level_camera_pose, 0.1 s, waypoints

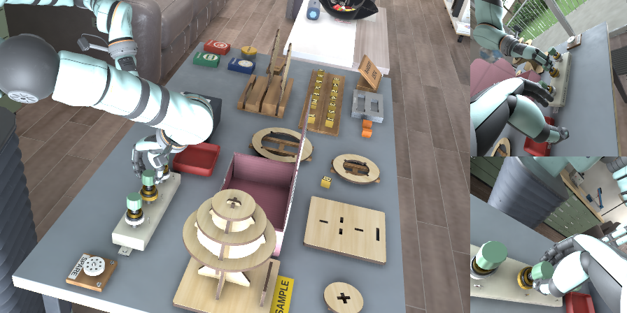R -117 632 783, 0 100 0, -79 0 61, 26, tips 12 18 104, 21 56 106, 5 57 106. L -191 583 970, 0 100 0, -52 0 85, 47, tips 13 -9 104, 20 -69 105, 5 -69 105. Camera 732, 6 58 81, 99 -10 0
R471658446500600500421500561026t500500500i500500500m500500500 L452646492500600500448500585047t500500500i500500500m500500500

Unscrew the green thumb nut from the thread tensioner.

R471658445500600500453500588034t501495500i499506499m500506499
